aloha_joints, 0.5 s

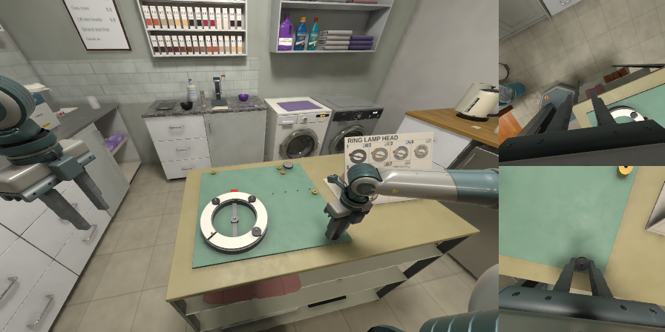R joints 96 81 -110 136 -100 79 56, 385 -404 863, 0 0 -100, 0 -100 0, 33. L joints 116 55 -95 123 -69 95 -41, 471 272 1091, 0 0 -100, 94 -34 0, 44. Torso joints 677. Base. Camera 139 -23 1417, 78 -21 -60, -26 -97 0
[2.024, 0.960, -1.665, 2.151, -1.205, 1.661, -0.722, 0.34, 1.675, 1.412, -1.924, 2.366, -1.740, 1.382, 0.969, 0.25, 0.677, 0.000, 0.000, 0.000]

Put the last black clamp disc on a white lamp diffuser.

[2.024, 0.960, -1.665, 2.150, -1.205, 1.661, -0.722, 0.34, 1.841, 1.380, -1.892, 2.396, -1.574, 1.494, 1.010, 0.18, 0.676, 0.000, 0.000, 0.000]
